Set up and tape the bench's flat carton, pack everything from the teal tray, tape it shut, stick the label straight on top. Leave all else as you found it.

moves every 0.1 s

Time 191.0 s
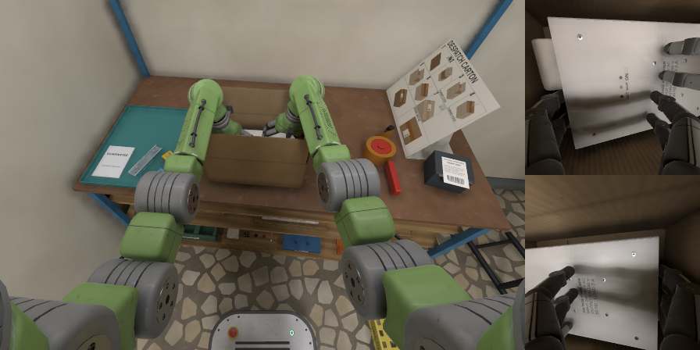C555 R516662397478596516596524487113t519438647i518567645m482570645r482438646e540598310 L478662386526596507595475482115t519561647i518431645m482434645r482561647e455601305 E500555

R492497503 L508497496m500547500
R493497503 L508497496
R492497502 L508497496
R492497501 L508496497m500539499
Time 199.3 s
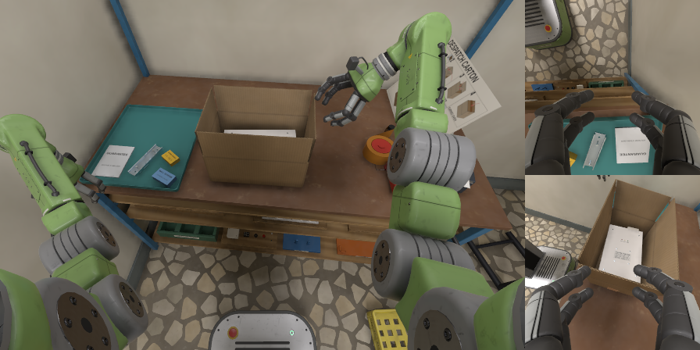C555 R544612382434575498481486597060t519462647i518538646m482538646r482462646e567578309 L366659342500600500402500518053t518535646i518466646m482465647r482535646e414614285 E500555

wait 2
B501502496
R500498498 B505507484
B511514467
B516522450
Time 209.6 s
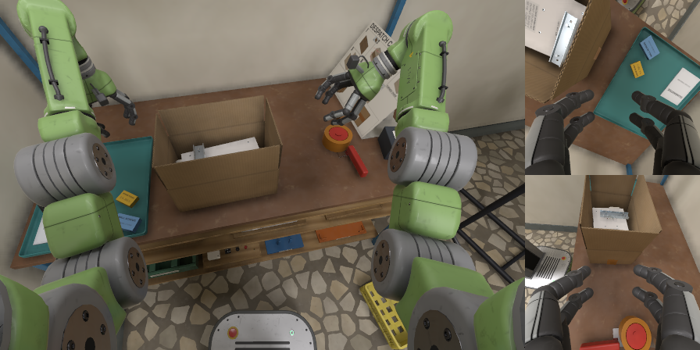C556 R544611382434575498481486597060t519462647i518538646m482538646r482462646e567577309 L398616370500600500427500432054t518535646i518465647m482465646r482534646e426576301 E500555

L464535462500477500500t500501500m500499500
L473540458500478500500i500499500
L481543456500479500500t500502500m500498500r500502500
L489545455499481500500i500499500
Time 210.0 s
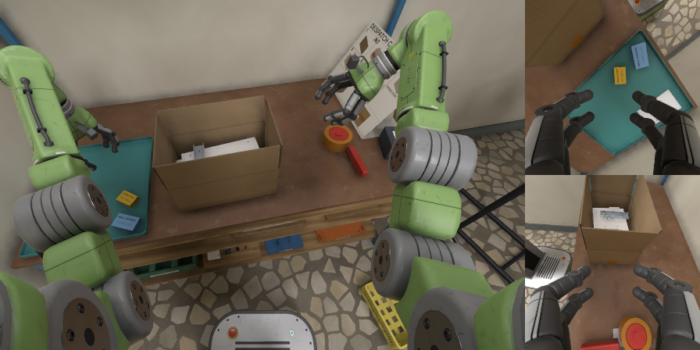C555 R544611382434575498481486597060t519462647i518538646m482538646r482462646e567577309 L385632354500600501452501412055t518536646i518464647m482465646r482535646e423589288 E500555

L496545455499483500500i500499500
L504546455499486500500
L510545457499488500500i500499500
L511538463499490500500
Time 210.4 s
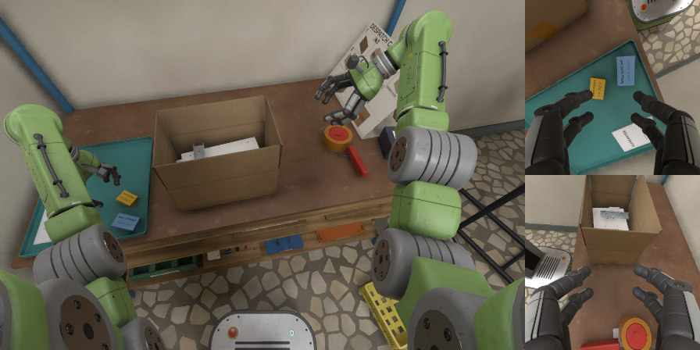C555 R544611382434575498481486597060t519462647i518538646m482538646r482462646e567577309 L385649338500600501470501405057t518537646i518464646m482463646r482537646e429602273 E500555

L510528473500493500500
L506515485
L503506494499499500500
hold
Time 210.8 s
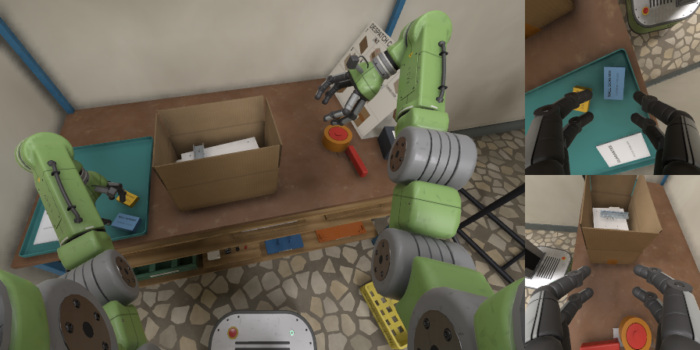C555 R544611382434575498481486597060t519462647i518538646m482538646r482462646e566577310 L388659329500600501478501402057t518537646i518463646m482463646r482537646e433607266 E500555

hold
L500499499
hold
L499503499
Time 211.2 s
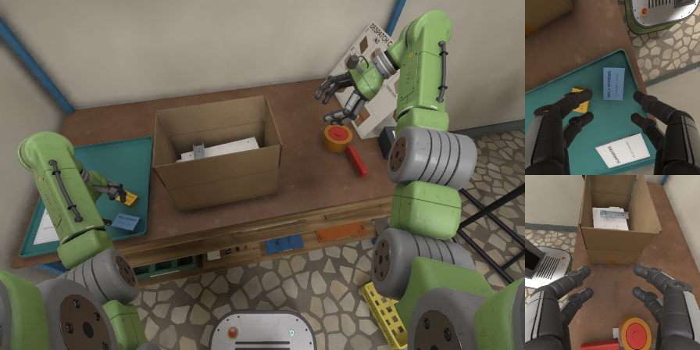C555 R544611382434575498481486597060t519462647i518538646m482538646r482462646e567577309 L388659329500600500478500402057t518537646i518463646m482463646r482537646e433607266 E500555

L499511499
L498520499
L496527499501501500500
L496530499
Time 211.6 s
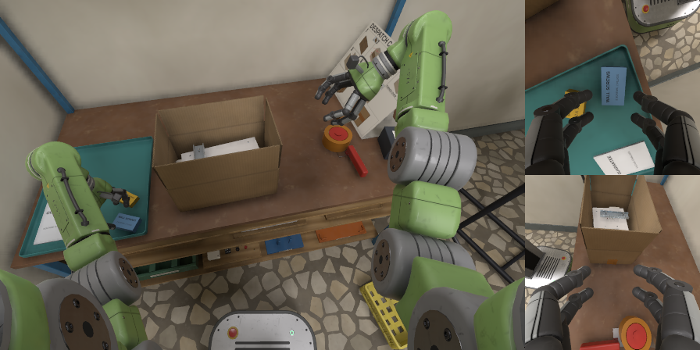C555 R544611382434575498481486597060t519462647i518538646m482538646r482462646e567577309 L387668329500600500477500403057t518537646i518463646m482463646r482537646e432610266 E500555

L498527499
L500523499
L501520499
L500515499
